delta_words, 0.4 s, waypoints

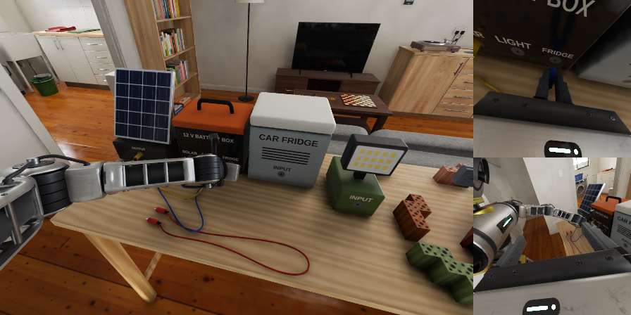R 220 137 87, -94 7 35, 35 5 94, 110. L -32 439 479, 17 68 72, 97 0 -24, 13. Base. Camera 491, 0 62 78, 100 0 0

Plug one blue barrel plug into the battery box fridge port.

L right 3 up 1 away 10 close 13 B500500500
